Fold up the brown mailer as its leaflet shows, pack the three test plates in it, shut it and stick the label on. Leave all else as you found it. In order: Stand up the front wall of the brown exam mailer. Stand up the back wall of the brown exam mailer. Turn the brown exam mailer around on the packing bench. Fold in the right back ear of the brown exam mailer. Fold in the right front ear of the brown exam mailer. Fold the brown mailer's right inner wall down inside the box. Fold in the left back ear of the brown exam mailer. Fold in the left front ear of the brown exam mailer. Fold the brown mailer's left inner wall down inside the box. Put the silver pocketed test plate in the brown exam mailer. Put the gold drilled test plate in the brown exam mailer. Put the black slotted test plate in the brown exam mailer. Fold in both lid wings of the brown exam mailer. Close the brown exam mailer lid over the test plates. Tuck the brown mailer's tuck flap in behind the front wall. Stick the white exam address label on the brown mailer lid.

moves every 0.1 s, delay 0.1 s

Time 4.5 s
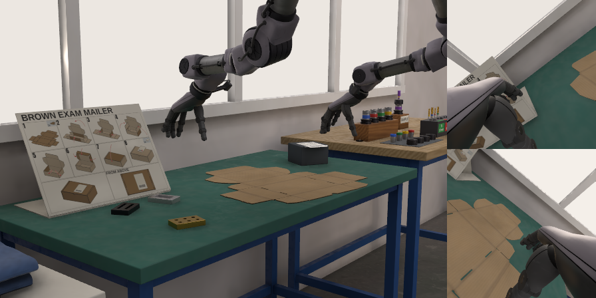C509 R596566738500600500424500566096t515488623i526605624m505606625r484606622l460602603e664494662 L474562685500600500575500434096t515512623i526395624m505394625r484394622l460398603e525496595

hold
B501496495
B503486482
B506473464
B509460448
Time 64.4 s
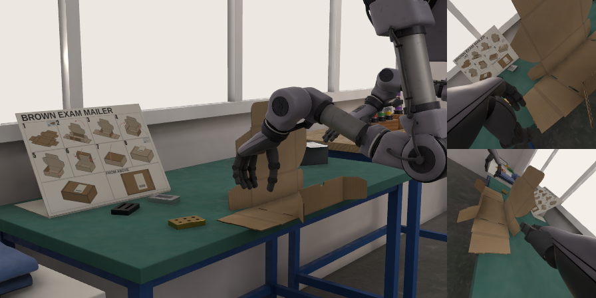C509 R607575720494600498404493474016t555599581i529635605m505625621r482629610l457618589e698529682 L522579592503600498568497427042t515482624i523425625m505425625r487424622l466425609e602552534

Rt480482513i497476515m500415448r508406457l517418483
Rt484487509m500463442r504446439l512439454
Rt490493502i499493504
Rt496495502i500497502
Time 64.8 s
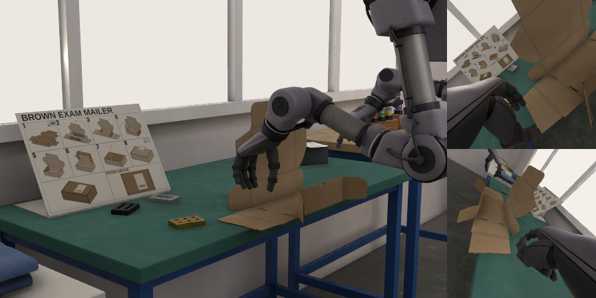C509 R607575720494600498404493474000t535581594i527612620m505540566r489537562l473536559e698529682 L522579592503600498568497427042t515482624i523425625m505425625r487424622l466425609e602552534

Rt497497501m500500497r500501496l500500495
R495503500499499502500t498499501m500500499 L504500508503507501500t500498501i500502500m500502500r500503500l500502500
R485508500498497506500t499500500 L513500526508522503500t501495500i500503500
R477512500497496508500t500500499 L520501540513533504500t500499500i500501500m500501500r500501500
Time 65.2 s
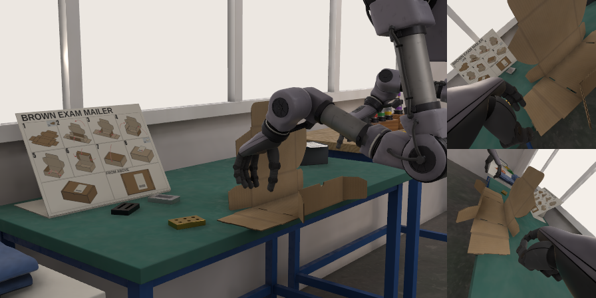C509 R604577720490599497404490473000t533578595i526610621m505540564r489538558l473536555e695532681 L524579597501600502558501418038t515480624i523427625m505426625r487427622l466426609e602552535

R474513500496495510500 L522501547516538505500t500498500i500503500m500503500r500503500l501503500
R474513500496495510500 L521500547516539505500t500496500i500505500m500505500r500505500l501505500
R474514499496495510500 L522500548516540505500t500496500m500505500
R473513500497495510500 L521501547516539504500t500496500i499505500m500505500r500505500l501505500
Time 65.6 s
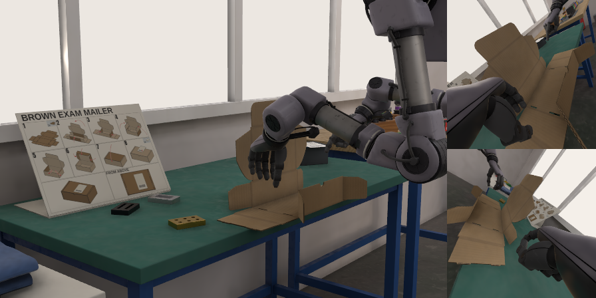C509 R593582720477597490409475467000t533578594i526610621m505540564r489538558l473536555e682539679 L533579617500597523506523403030t515476624i522431625m505431625r487431622l467431609e598554539

R474513500497495510500 L521501548516539504500t500496500m500504500
R474514500496495510500 L521502549516540504500t500496500i500505500m500505500r500505500l501504500
R474514501496496510500 L521504550516540504500t500496500
R474513501497496509500 L521514545513533503500t500498500i500502500m500501500l501502500
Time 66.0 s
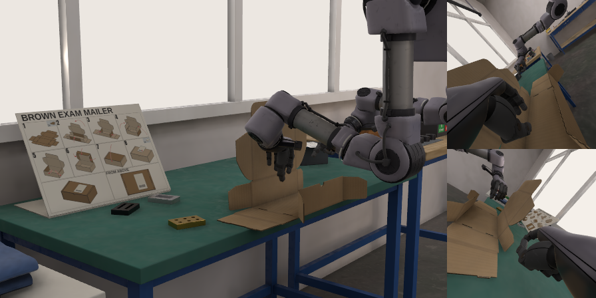C509 R581588719464592482416460462000t533578594i526610621m505540564r489538558l473536555e669543679 L542580638512591541453541422020t515471624i522437626m505436625r488436622l468435609e587555555

R474514500497495509500 L521534538508522500500t501490497i500505498m500502499
R479511500497496508500 L518540527503511498500t500499500i500501500m500501500
R489506500 L510525513t500499500i500501500
Lt500496499i500503500m500501500
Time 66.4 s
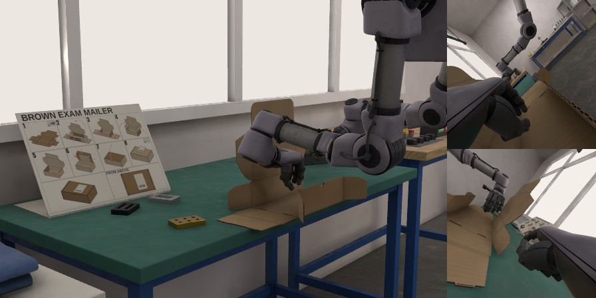C509 R572592719456587477423450460000t533578594i526610621m505540564r489538558l473536555e658543681 L549592650521587544438547437015t515468624i522439625m505438625r488437622l468436609e585554567

R501501499500500500500 L500500499500500500500t500502501i500499500m500501500
L500500500t500502501m500500501
Lm500499500
hold
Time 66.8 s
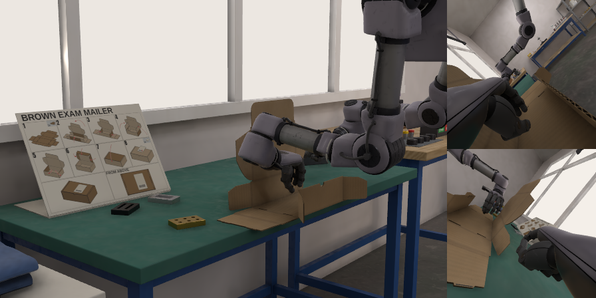C509 R573592719456587477423450460000t533578594i526610621m505540564r489538558l473536555e658543681 L549592650521587544438547437016t515468624i522438625m505438625r488437622l468436609e585554567

hold
R501499500
L500500501
hold
hold
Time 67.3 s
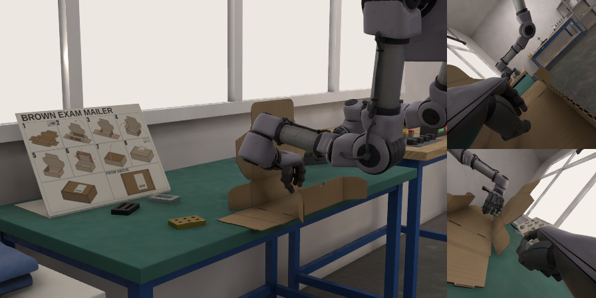C509 R573592719456587477423450460000t533578594i526610621m505540564r489538558l473536555e658543681 L549592650521587544438547437016t515468624i522438625m505437625r488437622l468436609e585554568

hold
R491505495500498500500 L500510499
R482510490500496500500 L500519499
R477513487500496500500 L499524499
R479514488501497499500 L499521499
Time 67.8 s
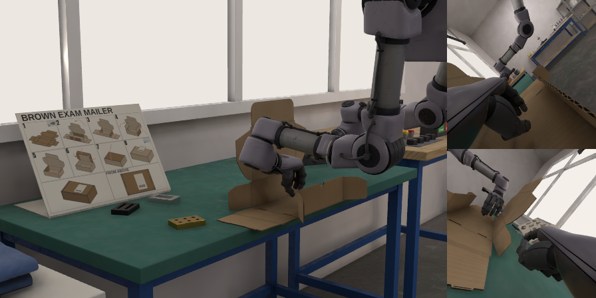C509 R568595716456586475425450457000t533578594i526610621m505540564r489538558l473536555e651543679 L549598650521587544438547437016t515468624i522438625m505437625r488437622l468436609e583554567

R486518488501498499500 L501514499
R494519488500498499500
R512513490500497499500 Lt500505501
R528503493502497498500 Lt500507502
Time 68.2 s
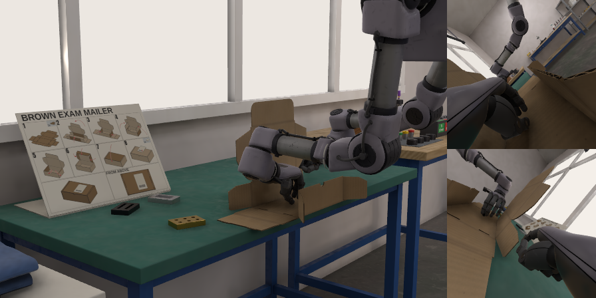C509 R563602711458587474426451455000t533579593i526610621m505540564r489538558l473536555e646544677 L548602649521587544438546437011t515463623i522438625m505437625r488437622l468436609e583554567

R536499489502498497500 Lt499508502
R533497482502500496500 Lt499509502
R525496475502503496500 Lt500510502
R519496468503506496500 Lt500511502
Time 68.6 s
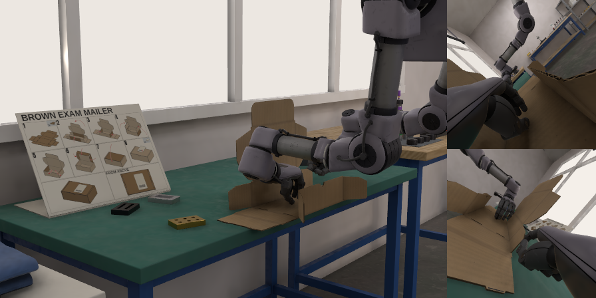C509 R577601706463590476424456452000t533578594i526610621m505540564r489538558l473536555e663548670 L549601649521587544438547437012t515464623i522438625m505437625r488437622l468436609e583554567

R512496463502511496500 Lt500511503
R506496460501514496500 Lt499512503
R498497460500516498500 Lt499512503
R491498462500517500500i500501499 Lt499513503
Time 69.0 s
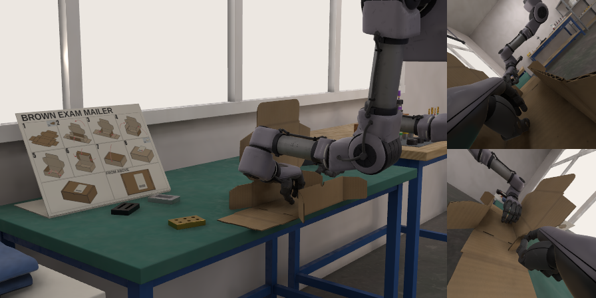C509 R581600691465593485415462464000t533578594i526609622m505540564r489538558l473536555e675552651 L549601650521587544438547437013t515465623i522438625m505437625r488437622l468436609e583554567

R483499467500517502500
R476501473500516503500i500502499 Lt499514503
R469502481500514504500i500502499
R469502488500510504500 Lt500515503
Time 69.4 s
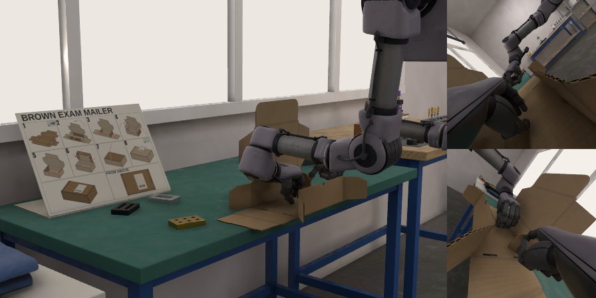C509 R573600679460591493410459486000t533578594i526609621m505540564r489538558l473536555e668554629 L549601650521587544438547437013t515466624i522438625m505437625r488437622l468436609e583554567

R490493492500502500500
R515484491501496496500 Lt500517502
R532481493501494494500
R534482498500494494500 Lt498518502
